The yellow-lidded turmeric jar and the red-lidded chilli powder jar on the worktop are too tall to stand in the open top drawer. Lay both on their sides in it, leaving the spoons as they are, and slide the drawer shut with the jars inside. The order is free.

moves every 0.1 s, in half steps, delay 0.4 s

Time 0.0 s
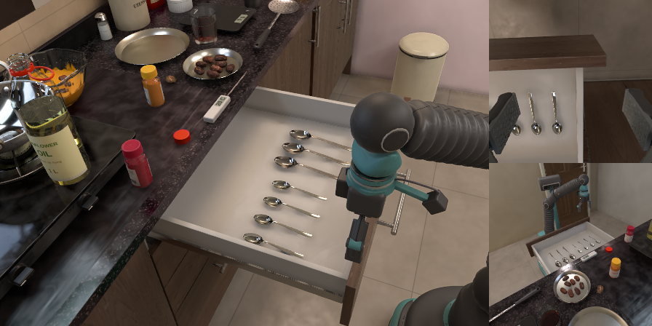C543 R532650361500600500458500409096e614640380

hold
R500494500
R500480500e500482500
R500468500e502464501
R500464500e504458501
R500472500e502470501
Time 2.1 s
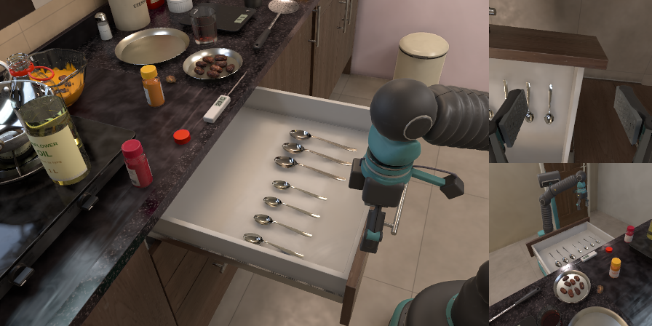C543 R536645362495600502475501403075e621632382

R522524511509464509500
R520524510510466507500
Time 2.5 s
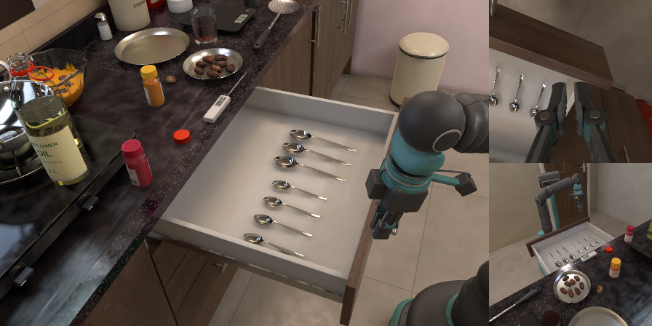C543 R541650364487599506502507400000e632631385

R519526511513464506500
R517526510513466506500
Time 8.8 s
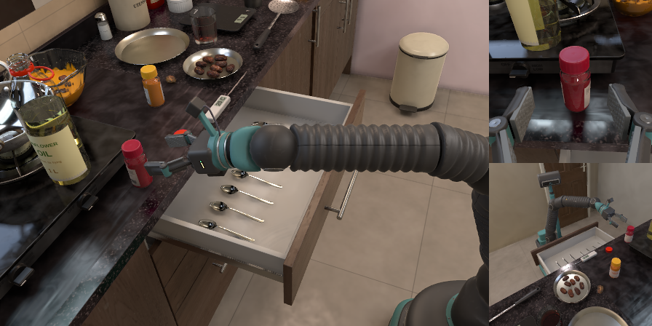C543 R444637404409528532534502594072e592638385

R500498500
hold
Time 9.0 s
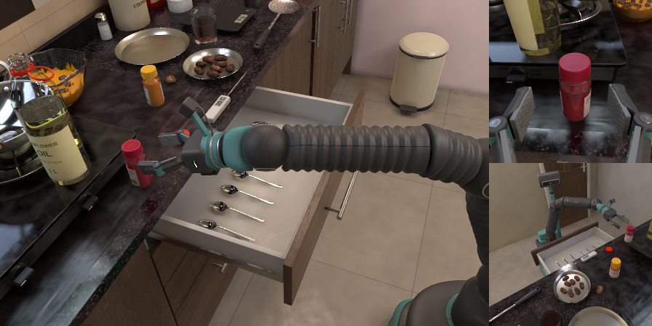C543 R442638405409526532533501594072e590639385

hold
R495508504
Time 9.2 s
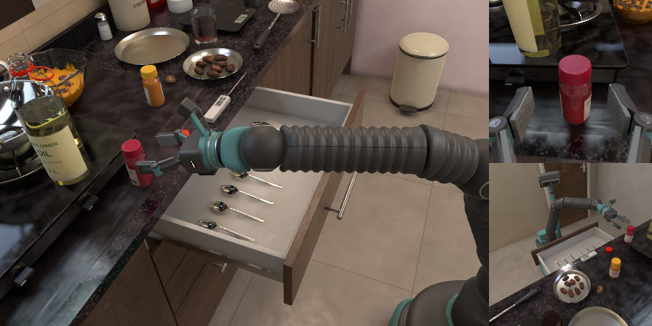C543 R441638405409526532533501594072e589640385

R487518508501500498500
R475532514
R468538517
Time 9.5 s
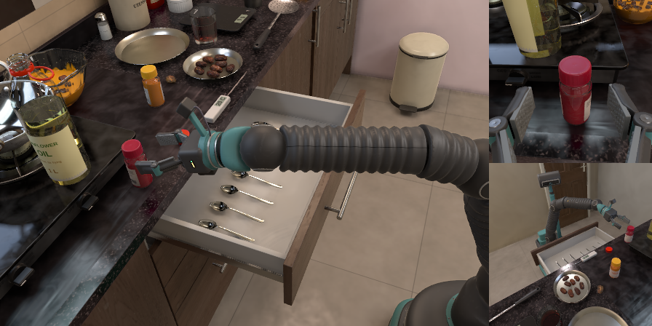C543 R441638405409526532533501594072e589640385

R462538519
R464528516502500501460
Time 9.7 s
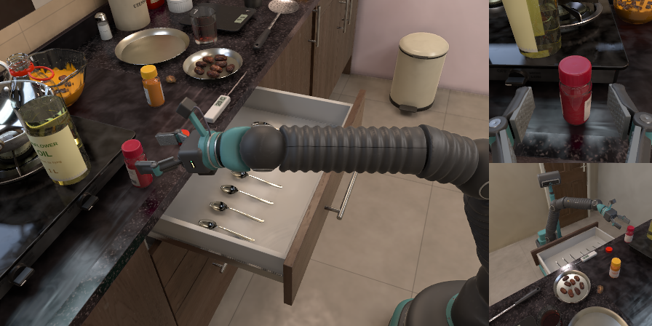C543 R440638406409526532533501594072e589640385

R472520512502500501460
R483510507500500500460
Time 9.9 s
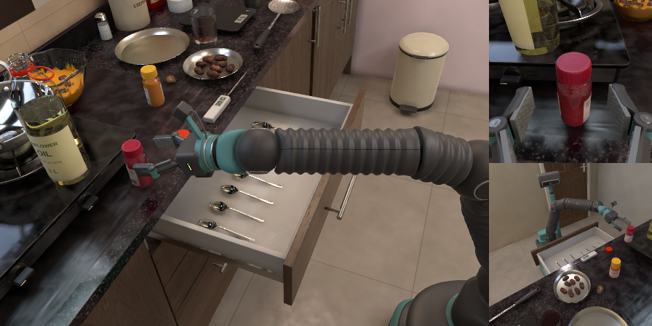C543 R438641407409526532533500594072e586641386

R492502504
R497500500500500500460
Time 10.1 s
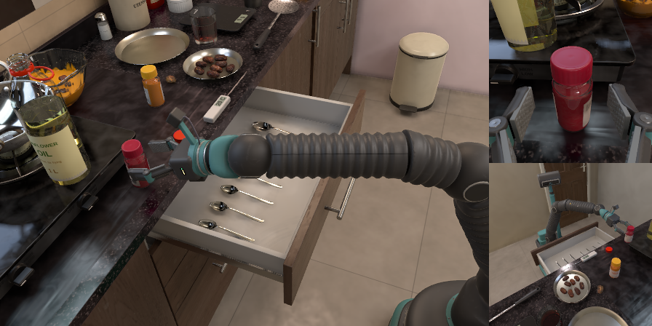C543 R434645409409527532533500594072e583643386

R500500500500500500460
R500500500500500500490
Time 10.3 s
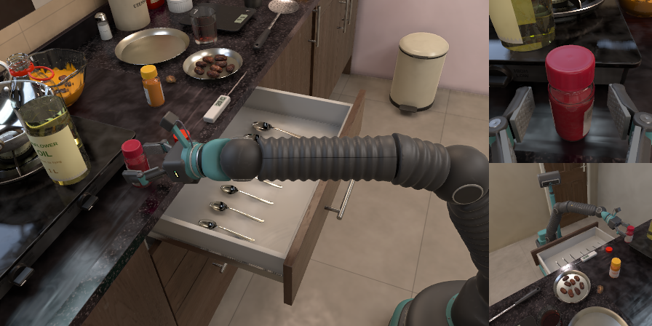C543 R431648410409526532533499594071e579644387

R500500500500500500490
R500500500500500500490
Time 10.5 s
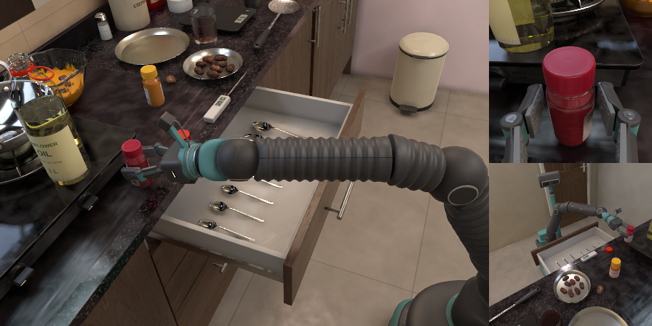C543 R430648411409526532533499594043e578645387

hold
hold
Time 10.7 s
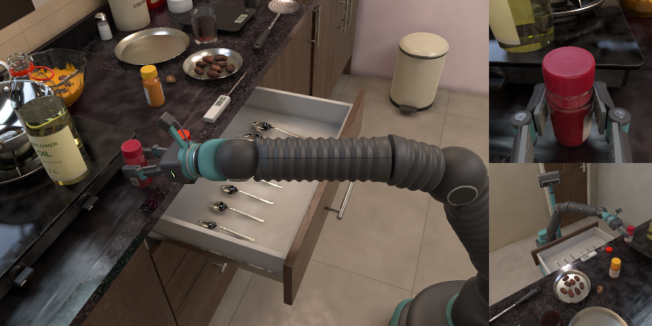C543 R430648411409526532533499594041e578645387

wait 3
R503496500
R507490497498500499500
R517480497497500493500
R525474496495502487500
R538472495492502480500
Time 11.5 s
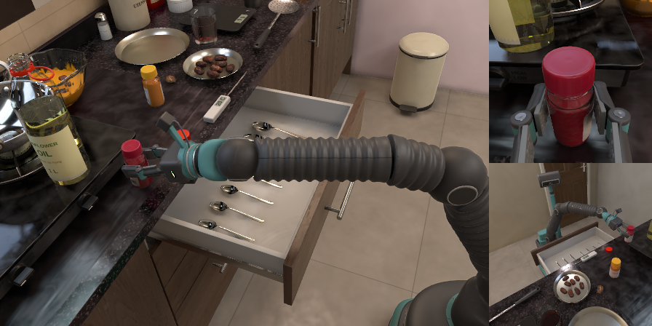C543 R430648411409526532533499594041e578645387

R550474492490502473500
R560480491488502469500
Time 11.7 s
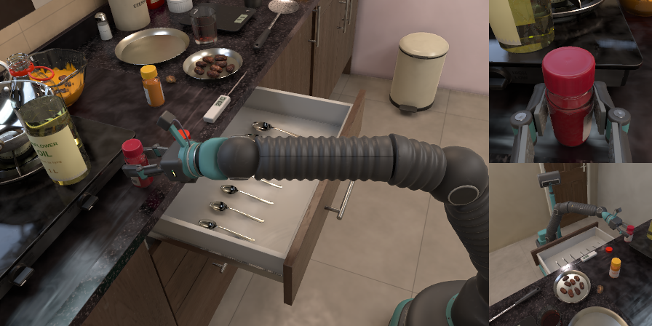C543 R430647410409528532533500594041e579645387

R564492489487502466500
R567502489487502464500
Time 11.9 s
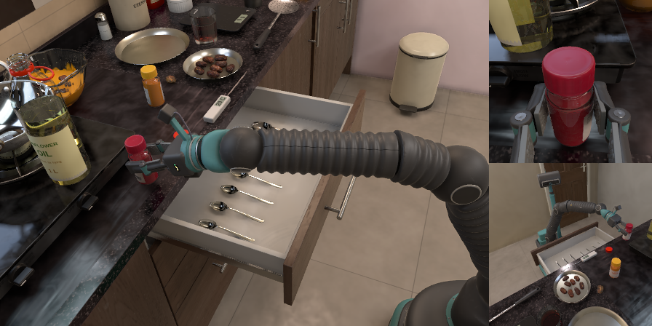C543 R433644410411534532534500594041e579644387

R570508491485502462500
R569518493485502462500
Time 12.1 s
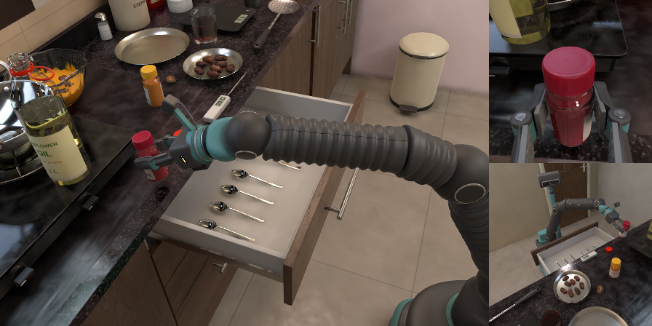C543 R439642409415544531534500594041e581644387

R567524492487502464500
R565530492487504464500
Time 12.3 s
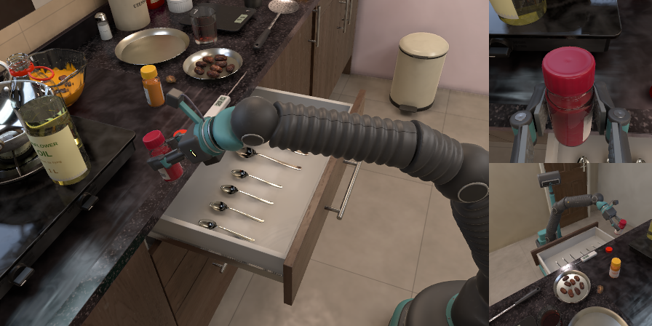C543 R446641408422555529535500594041e582643387

R565532492485504462500
R562540492485504462500
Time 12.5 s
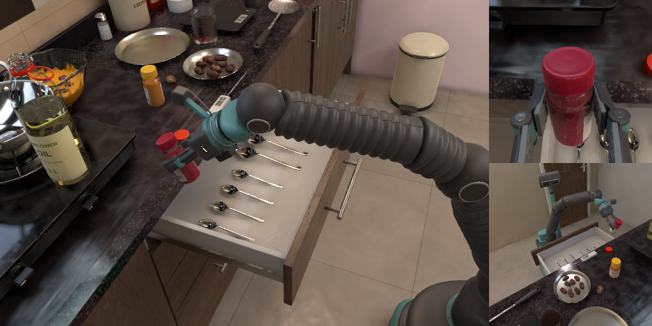C543 R454643407430567526535501594041e582643387

R559542493485502462500
R556548493485502462500
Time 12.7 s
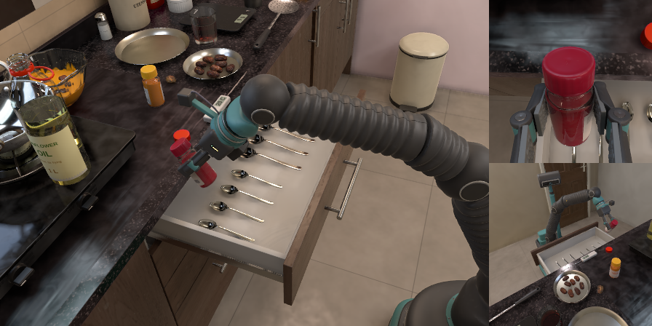C543 R461645406439576523536500593041e583643387

R553550494485504462500
R549554493486504461500
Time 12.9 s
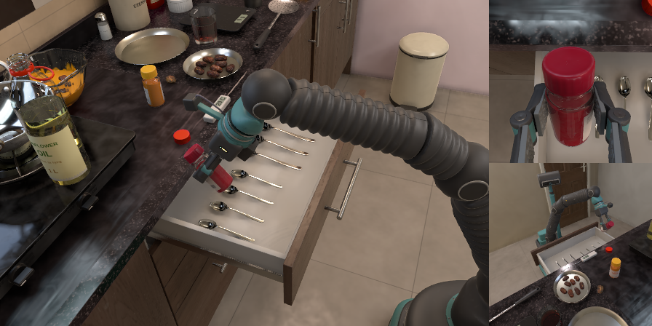C543 R467649405450585519537501593041e582643387

R545556492485504462500
R542560493485504462500
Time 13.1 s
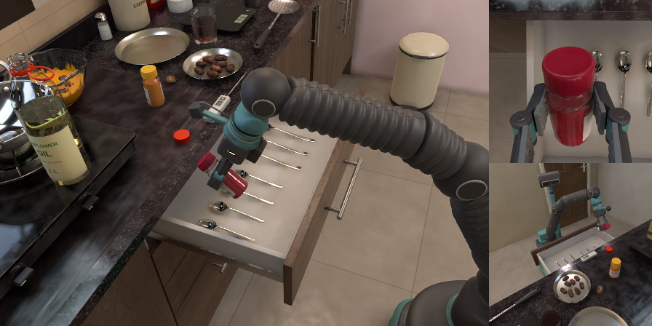C543 R473653404462591515537501593041e582643388

R541560495485504462500
R535562496484502464500
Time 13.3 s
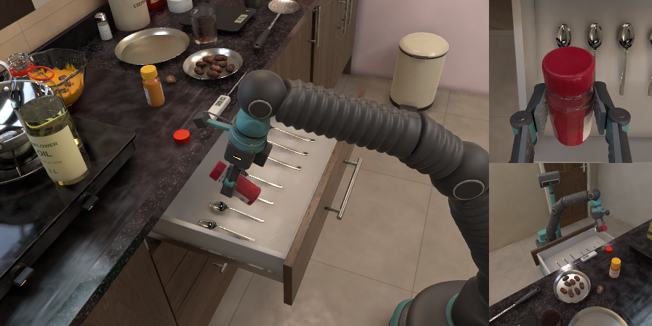C543 R479659403474596510539501592041e581643389

R531562495486502468500
R526562494488502472500
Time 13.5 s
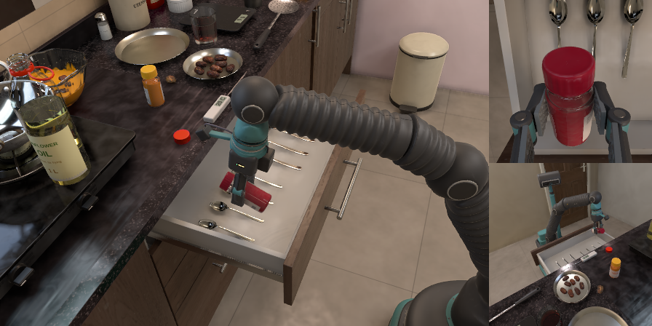C543 R484665402488599505539500592041e580644389

R522558493492502477500
R518548496494502484500
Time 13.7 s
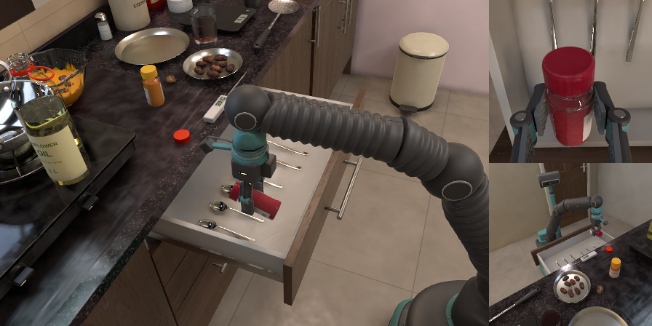C543 R488671401501600499540500592041e578645390

R512538496495502489500
R508524499
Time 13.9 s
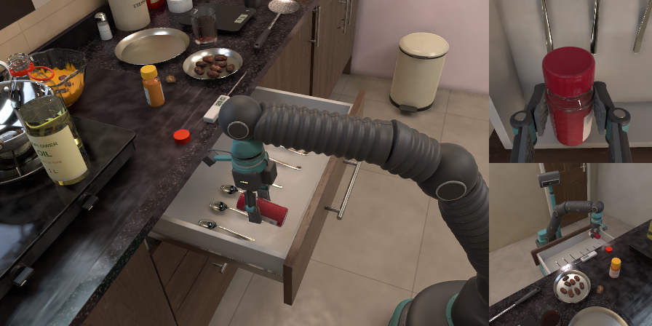C543 R491678400512599494541500591041e576647391

R506514499498500496500
R503504500
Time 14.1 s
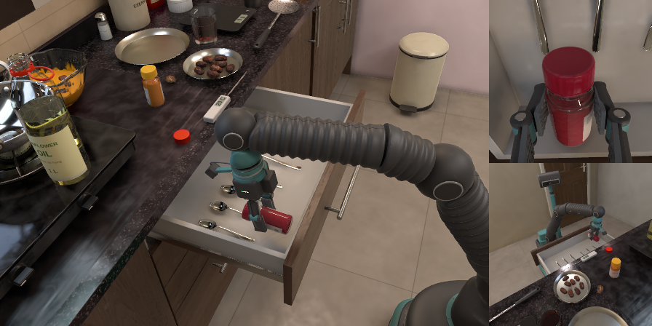C543 R493684399520598492541500591041e575647392

hold
hold
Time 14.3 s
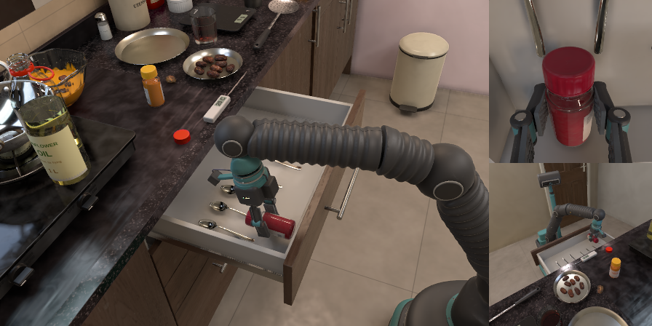C543 R494687399523597490542500591041e575647392

R500500500
R500504500
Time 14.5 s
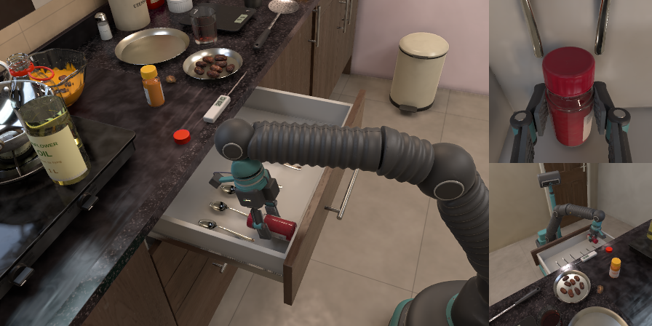C543 R495689399524597489542500591041e576647392

R500508500
R500510500
R502510501
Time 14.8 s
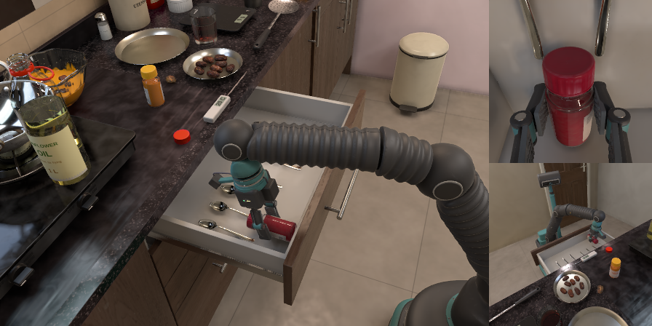C543 R495689399524596489542500591041e575647392

R502510501
R500508500
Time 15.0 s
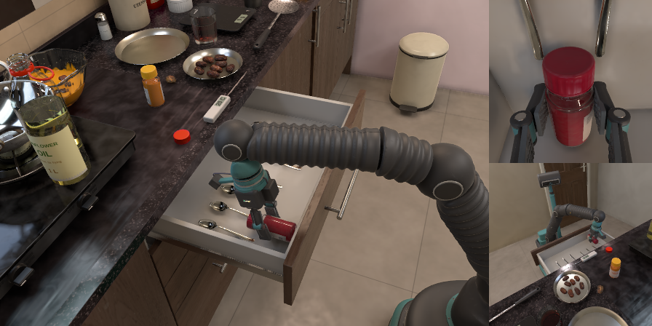C543 R495689399524597489542500591041e575647392

R500508500
R500508500
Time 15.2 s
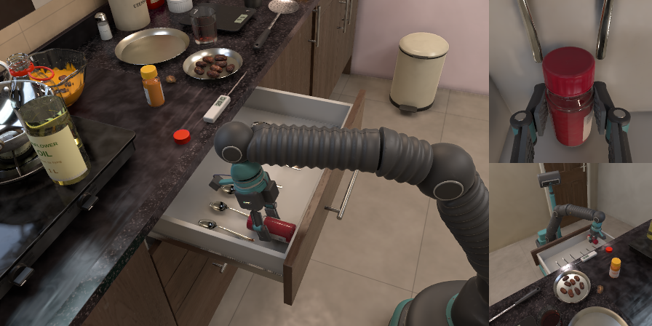C543 R495690399524597489542500591041e576647392

R500498500
hold
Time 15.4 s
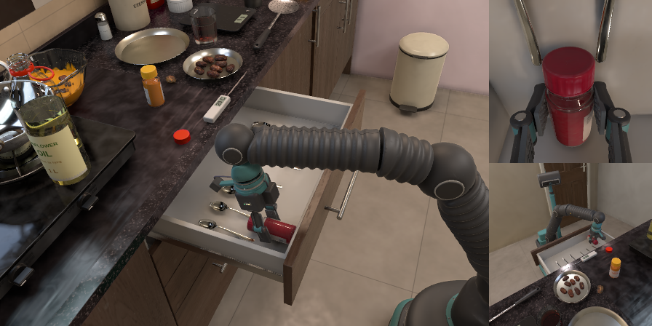C543 R495692399524597489542500591041e576647392

hold
R500500500
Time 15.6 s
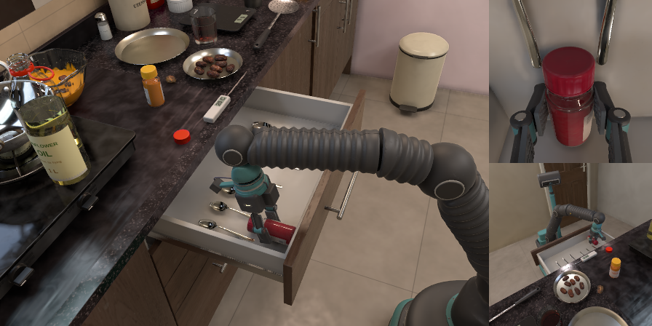C543 R495692399524596489542500591041e576647392

hold
hold
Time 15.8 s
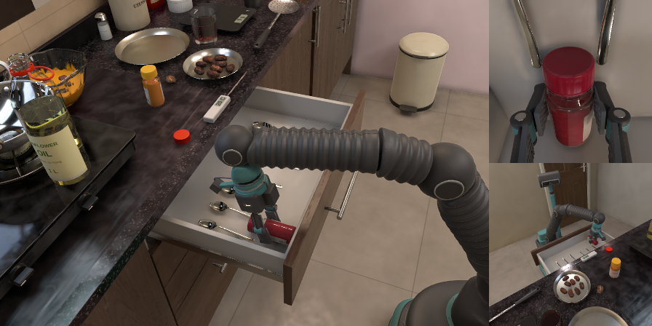C543 R495692399524596489542500591041e576647392

R500500500500500500517
hold
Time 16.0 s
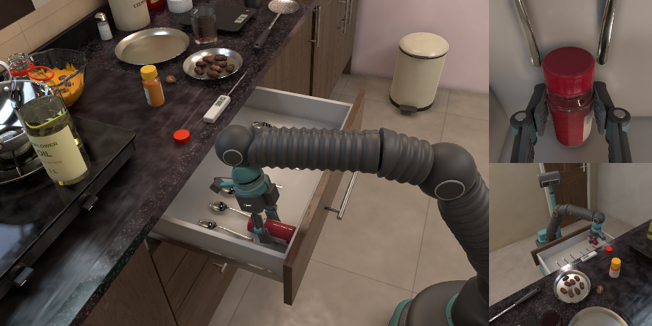C543 R495692399524597489542500591041e576647392

hold
hold
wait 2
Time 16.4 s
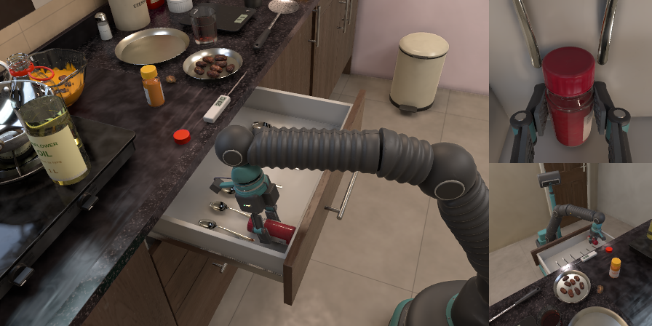C543 R495692399524596489542500591041e576647392

hold
hold
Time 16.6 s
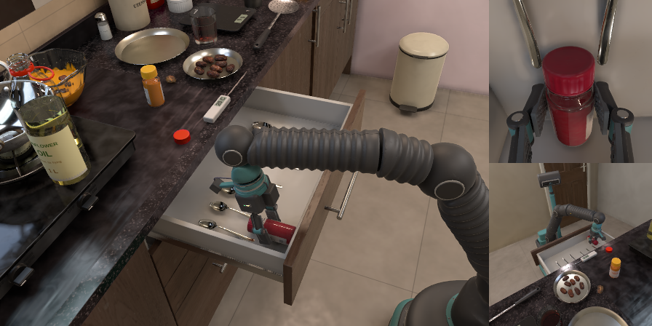C543 R495692399524596489542500591052e576647392

R499494502
R499488502500500503500
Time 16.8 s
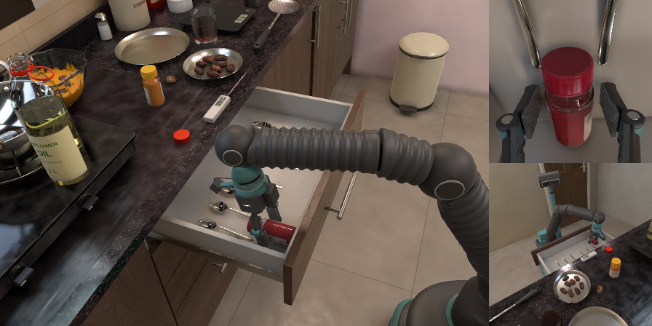C543 R495692399524596489542500591058e576647392

R498476503503500507500
R494464505505500511500
R490448510506502516500
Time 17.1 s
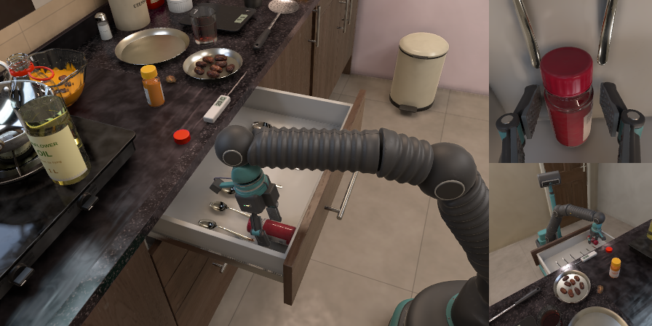C543 R495692399524597489542500591058e576647392

R488438514509502521500
R485428524513502526500
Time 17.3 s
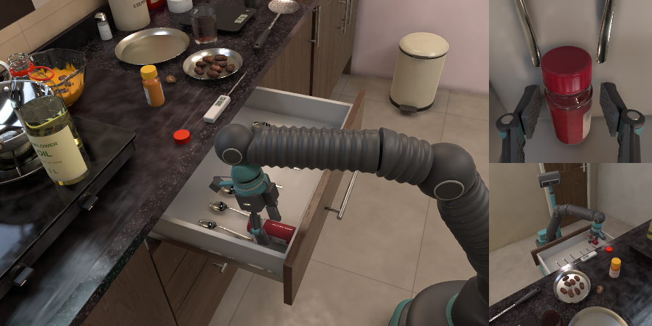C543 R495691399523597489542500591058e576647392

R481430530515502530514
R478430541517502534500
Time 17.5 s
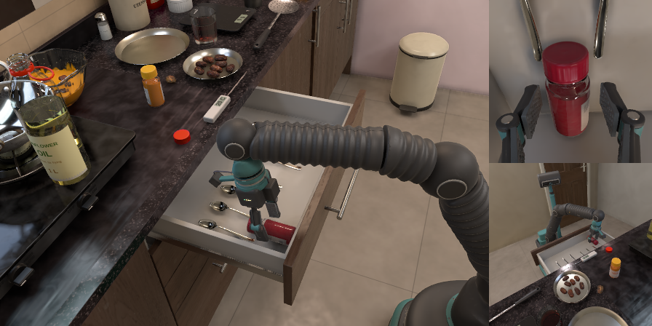C543 R494687400520598491542500591058e577646392

R475434549517502534500
R472440556517502534500
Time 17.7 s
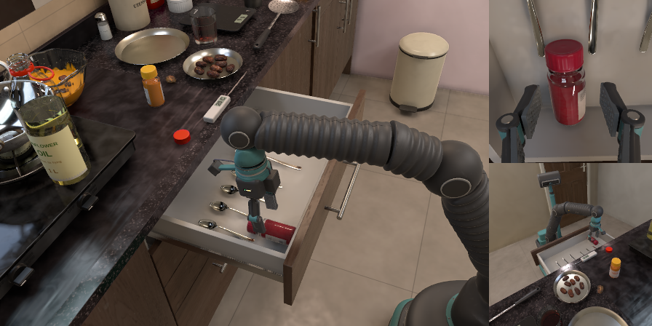C543 R493681401512599494543501590058e579645391

R471446561516502536500
R468450566519502536500
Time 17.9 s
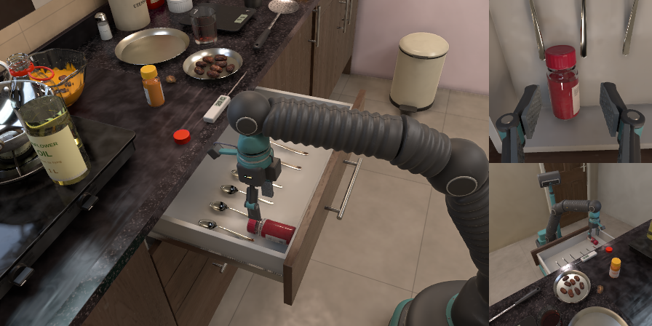C543 R491673404501600499543500590058e581644391

R467454567519502536500
R465460570519502536500
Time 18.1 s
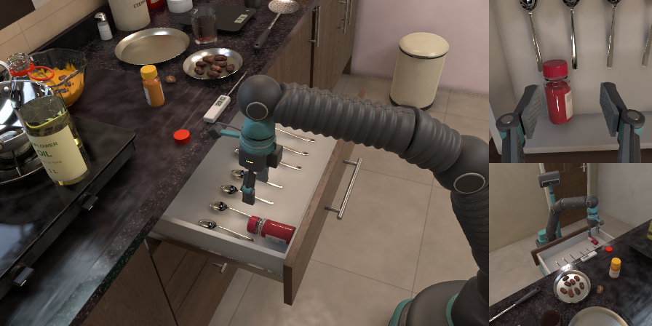C543 R488666409489599505544500590058e584642392

R463464572517502534500
R461468573517502534500
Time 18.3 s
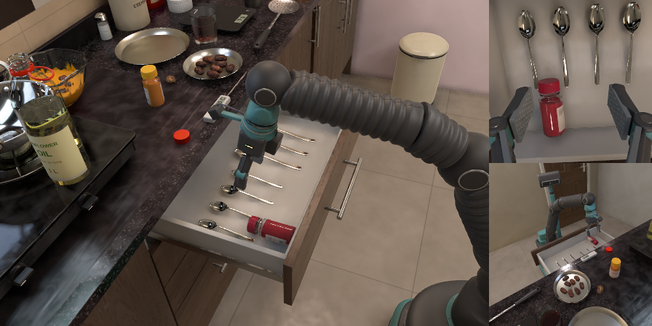C543 R485660416476596511545500590072e586641392

R459470571519504536500
R456472572519504536500
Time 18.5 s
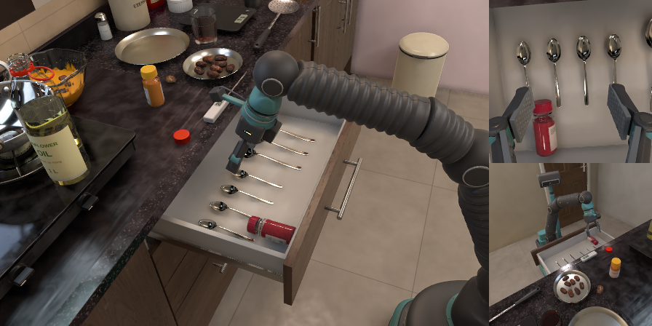C543 R481655423465592518545500589072e588640393

R452476571519502536500
R451480573519502536500
